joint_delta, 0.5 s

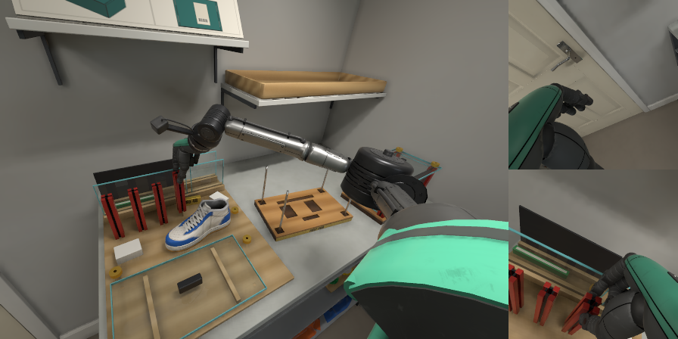R joints 80 60 -67 99 62 -63 55, 611 -247 158, 7 24 -97, 98 -17 3, 6, tips 14 31 124, 16 60 125, 7 43 69, -10 40 61, -21 39 55. L joints 90 67 -38 116 79 -106 40, 445 285 371, 0 1 -100, -100 0 0, 96, tips 15 12 123, 21 -106 124, 4 -106 125, -13 -107 122, -28 -104 102. Torso joints 239. Base. Head -42 26. Camera 128 -61 493, 61 -60 -52, -66 -75 9

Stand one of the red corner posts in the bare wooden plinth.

R556597572575598400468494t506535484i507467483m500500495r500501497l500501497 L499501500501500501500500 B500500500
